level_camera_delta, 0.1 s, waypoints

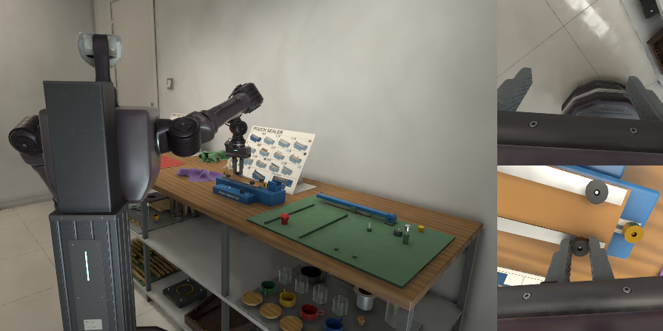R -43 393 1501, 0 100 0, -91 0 41, 20. L -639 589 1470, 0 100 0, 100 0 7, 110. Base. Camera 1237, 0 23 97, 100 -2 0

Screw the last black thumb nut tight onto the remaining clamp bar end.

R499500499500551500480 L500500500500500500500 B500500500
